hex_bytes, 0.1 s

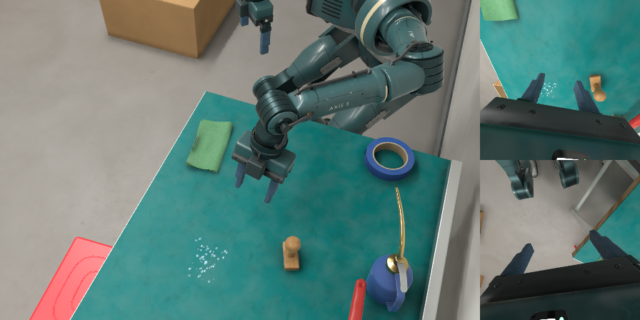R 34 887 1068, 0 100 0, 40 0 -92, 110. L 27 898 603, -17 98 -11, 87 10 -48, 58. Camera 1014, 0 80 60, 100 0 0

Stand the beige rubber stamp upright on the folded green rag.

8008008008008008000007A19247F07D7803854790
